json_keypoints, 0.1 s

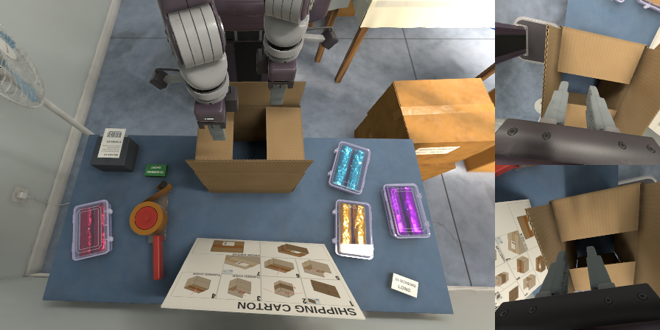R 451 -58 371, 5 1 -100, -100 0 -5, 30. L 357 70 365, 2 0 -100, 100 0 2, 30. Base. Camera 703 13 825, -34 -2 -94, 0 100 -2
{"right": {"points": [445.5, -58.3, 491.0, 475.9, -57.5, 372.2, 426.1, -57.5, 370.0]}, "left": {"points": [355.2, 69.0, 485.2, 381.9, 69.7, 365.6, 332.2, 69.5, 364.8]}, "base": [0.0, 0.0, 0.000]}

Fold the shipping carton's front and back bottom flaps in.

{"right": {"points": [488.8, -55.4, 494.9, 524.1, -55.1, 377.5, 474.5, -55.0, 373.1]}, "left": {"points": [307.1, 65.8, 490.5, 332.5, 66.6, 370.6, 282.8, 66.4, 370.4]}, "base": [-0.1, 0.0, 0.000]}
